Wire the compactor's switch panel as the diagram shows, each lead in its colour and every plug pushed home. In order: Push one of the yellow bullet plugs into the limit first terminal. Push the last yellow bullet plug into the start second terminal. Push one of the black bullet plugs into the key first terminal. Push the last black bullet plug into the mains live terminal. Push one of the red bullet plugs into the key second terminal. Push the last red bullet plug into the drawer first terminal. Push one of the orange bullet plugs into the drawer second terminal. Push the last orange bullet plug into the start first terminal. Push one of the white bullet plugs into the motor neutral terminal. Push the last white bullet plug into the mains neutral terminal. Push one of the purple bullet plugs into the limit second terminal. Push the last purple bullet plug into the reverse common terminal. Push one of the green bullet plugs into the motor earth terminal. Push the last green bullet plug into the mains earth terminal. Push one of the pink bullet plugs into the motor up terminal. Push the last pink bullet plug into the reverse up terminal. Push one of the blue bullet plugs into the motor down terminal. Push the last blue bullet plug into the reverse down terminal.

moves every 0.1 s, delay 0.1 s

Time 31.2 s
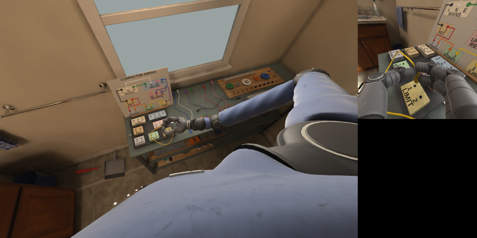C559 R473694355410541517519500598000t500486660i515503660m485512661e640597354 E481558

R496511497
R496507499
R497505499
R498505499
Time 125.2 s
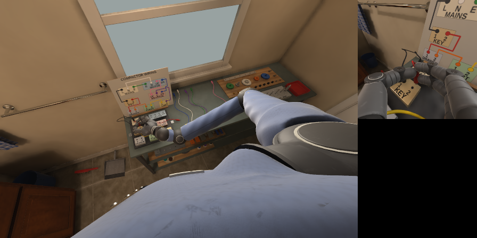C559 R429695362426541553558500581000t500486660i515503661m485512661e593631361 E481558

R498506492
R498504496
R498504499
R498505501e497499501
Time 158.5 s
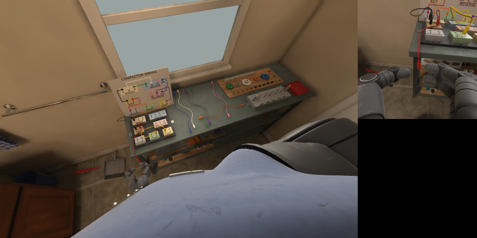C558 R436716294468553579593500538028t500474659i515524660m485524660e569686234 E481558

hold
hold
hold
R499500500
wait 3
R499502502502500500500
R497504506504499499500
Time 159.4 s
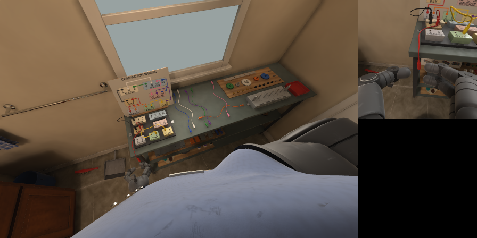C558 R435716294468553579593500537028t500474659i515524660m485524660e568686234 E481558

R495507511506499499500e500500500
R494510514508499498500e500499493
R494511516510499498500e498500497
R494510516510499498500e497500499
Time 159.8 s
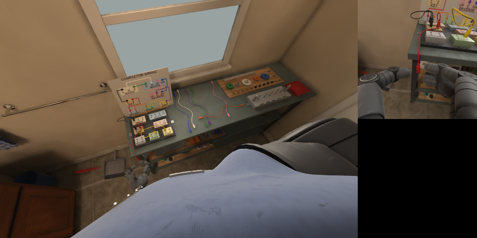C558 R434718298468548582592496538028t500474659i515524660m485524660e568686234 E481558

R496508513507499498500e497500501
R497505507504499499500
hold
R499500500501500500500
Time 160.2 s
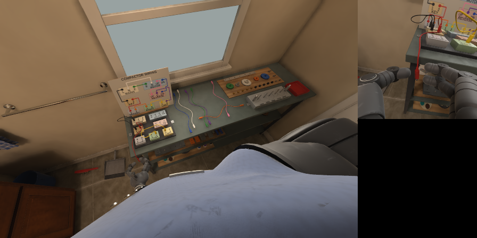C558 R432722304469538587592488538028t500474659i515524660m485524660e566686234 E481558

hold
hold
R497501504499500498500e496500495
R496504508499501497500e493499492
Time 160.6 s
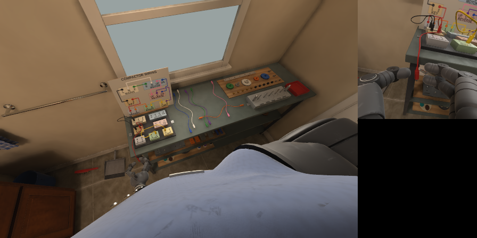C558 R432722305469537587592488538028t500474659i515524660m485524660e566686234 E481558

R496504508499501498500e493501501
R497504507e496502511
R498503506e499501506
R498502503e500499495
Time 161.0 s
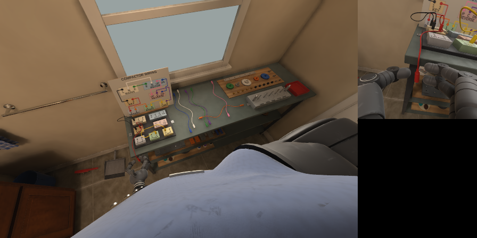C558 R431724308471539587592486537028t500474659i515524660m485524660e564687235 E481558

Re500499494
R499499499
hold
hold
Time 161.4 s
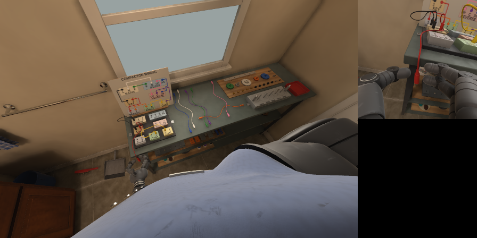C558 R430725309471539587592486537028t500474659i515524660m485524660e563686234 E481558

hold
R500500500t500507500i500495500m500495500
hold
Ri500495500m500495500
Rt500503500i500495500m500495500
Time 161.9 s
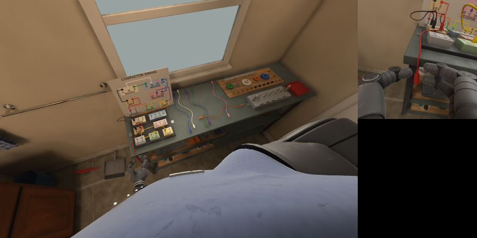C558 R431725309471540587592486537022t500477659i515522660m485522660e563686234 E481558

Rt500502500i500495500m500495500
Rt500503500i500495500m500495500
Rt500504500i500495500m500495500
Rt500504500i500495500m500495500
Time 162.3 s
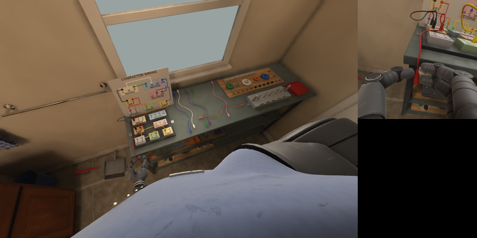C558 R431725309471539587592486537011t500482659i515515660m485515660e563686234 E481558

Rt500504499i500495500m500495500
Rt500501499i500495500m500498500
Rt500504497i500497498m500497498
Rt500512492i500492495m500490494
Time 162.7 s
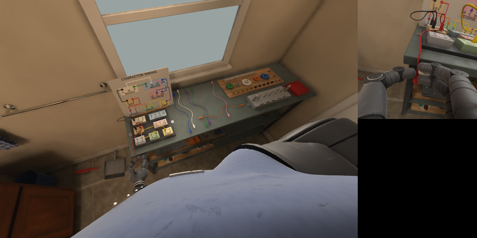C558 R431725309471539587592486537003t500485660i515510660m485511661e563686234 E481558

Rt500519487i500487491m500484490
Rt500521485i500486491m500482489
Rt500521485i500487492m500481489
Rt500520486i500489494m500482490
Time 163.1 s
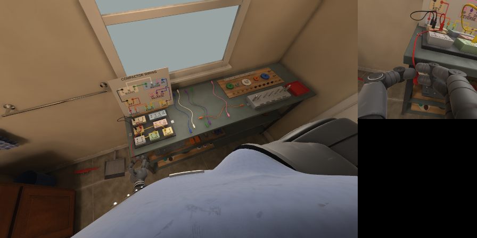C558 R431725309471540587592486537000t500487659i515505657m485511660e563686234 E481558

Rt500517489i500492496m500484492
Rt500513491i500495497m500487494
Rt500510494i500497499m500489496
R500497498
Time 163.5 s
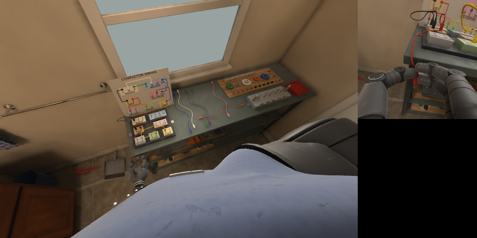C558 R431725309471540587592486537000t500488659i515504658m485511660e563686234 E481558

R501493497500499500500t500511493i500496498
R502486495500498500500
R502479495499497500500
R502469497497493502500e523496492
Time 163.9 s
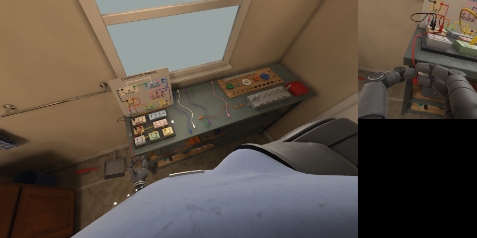C558 R431722308469540586591486539000t500487660i515505659m485510661e565686233 E481558

R503461501495488503500e536495498
R504455505494482504500t500512492i500494497m500488494e548496522
R503452510495478504500t500514490i500492496m500487493e554497549
R501456516495477504500t500516489i500491495m500485492e555494569
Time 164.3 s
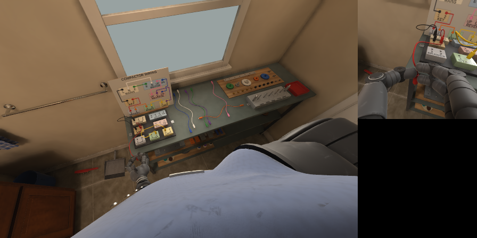C558 R432707309454544577584493554000t500487660i515505659m485510661e579685235 E481558

R499464521496477503500t500519486i500489493m500483490e553489585
R496475524497478501500t500521485i500488492m500481489
R496485524498480500500t500522483i500487491m500480488
R496489524499481500500t500522484
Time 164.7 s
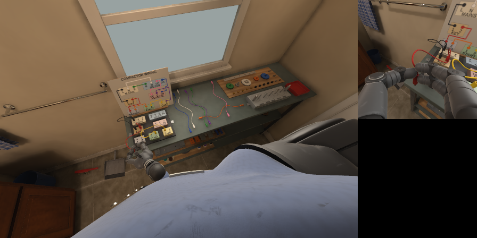C558 R431692315433546558565499576000t500488660i515504658m485510661e598681266 E481558

R496490526500481501500
R496491527500481501500
R496493527500481502500
R496496528500481503500e518457572
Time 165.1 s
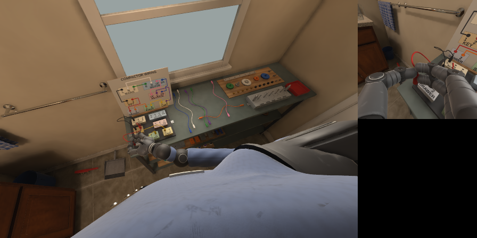C558 R428686326419546536541499591000t500488660i515503658m485510661e610669300 E481558

R496500527500482504500
R496507522500486503500
R496513516500491502500
R496516510t500520485i500488493m500481489
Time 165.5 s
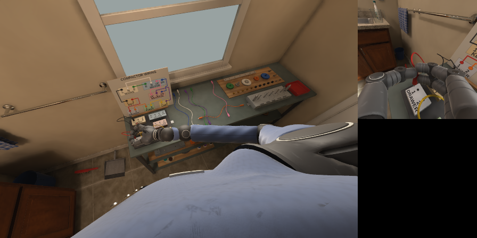C559 R426686336411541517518499598000t500488660i515504658m485510661e615655322 E481558

R497516507t500517488i500491495m500483491
R497513504t500514490i500493496m500486493
R498508502t500511493i500496498m500489495
hold
